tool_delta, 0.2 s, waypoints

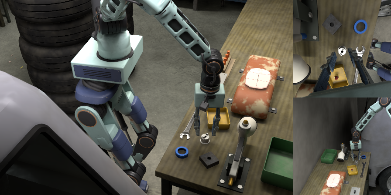R 182 840 895, 0 100 -1, -100 0 8, 44. Base. Camera 899, -2 61 79, 100 4 0

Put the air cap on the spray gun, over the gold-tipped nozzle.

R499499515500500500500 B500500500
